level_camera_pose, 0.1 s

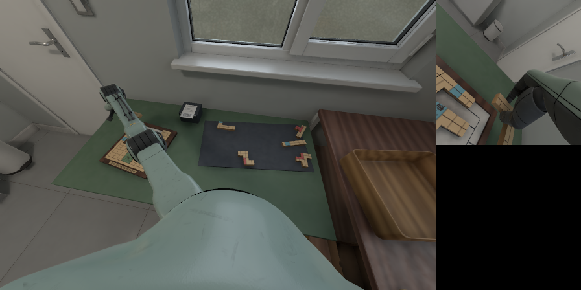R -546 606 638, 12 94 32, -93 -1 36, 10, tips 20 36 149, 21 77 150, 8 54 76, -13 51 68. Base. Camera 743, 0 82 57, 100 0 0
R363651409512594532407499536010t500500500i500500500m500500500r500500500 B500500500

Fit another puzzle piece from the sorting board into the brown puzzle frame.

R363657409512594532407499536000t502522493i504478493r500499500
